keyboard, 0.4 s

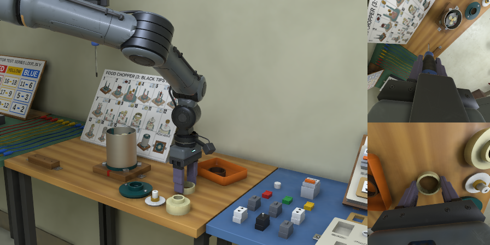R 12 494 1114, 0 100 0, -56 0 -83, 54. L -285 80 1375, 0 100 0, -9 0 -100, 30. Base. Camera 514, 0 27 96, 100 -1 0

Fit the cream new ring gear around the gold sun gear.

R> r32 x9 L> x29
